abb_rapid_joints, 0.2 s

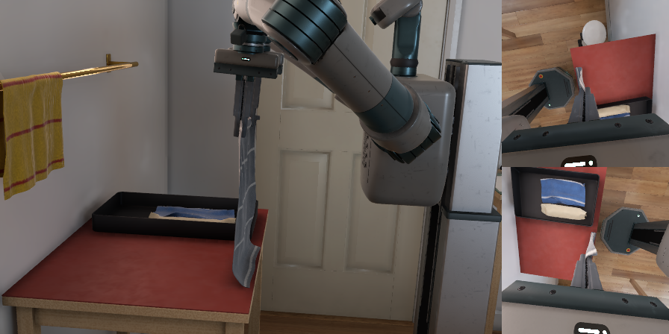R joints 121 7 -84 107 118 -90 12, 416 79 340, 7 0 -100, -100 0 -7, 2. L joints 135 51 -101 128 123 -92 -15, 417 236 340, 7 0 -100, 100 0 7, 2. Torso joints 625. Base. Camera 275 1408 539, 10 -97 -23, -99 -11 3
T_ROB_R: MoveAbsJ [121.3,6.7,-84.3,107.2,118.3,-90.2,12.0], vmax, fine, tool0;
T_ROB_R: g_MoveTo 2.4;
T_ROB_L: MoveAbsJ [134.6,50.7,-100.5,127.7,123.0,-92.0,-14.9], vmax, fine, tool0;
T_ROB_L: g_MoveTo 1.9;
Set_torso [625.4];
Set_base [0.0,0.0,0.0];

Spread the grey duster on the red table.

T_ROB_R: MoveAbsJ [117.9,7.0,-87.4,105.7,113.9,-88.8,9.2], vmax, fine, tool0;
T_ROB_R: g_MoveTo 0.2;
T_ROB_L: MoveAbsJ [130.2,50.1,-102.8,126.0,117.2,-89.6,-16.9], vmax, fine, tool0;
T_ROB_L: g_MoveTo 0.0;
Set_base [0.0,-0.1,0.0];
